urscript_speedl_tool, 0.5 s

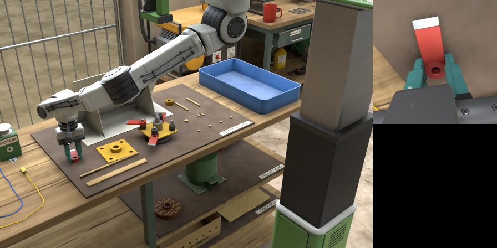R -426 879 1282, 3 100 -6, 90 0 43, 30. Base. Camera 903, 0 50 87, 100 1 0

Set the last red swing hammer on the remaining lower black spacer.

speedl(in_tool([-0.043, 0.067, -0.155, 0.01, 0.02, 0.40]), a=5)
rq_move(206)
set_base([0.000, 0.000, 0.000])
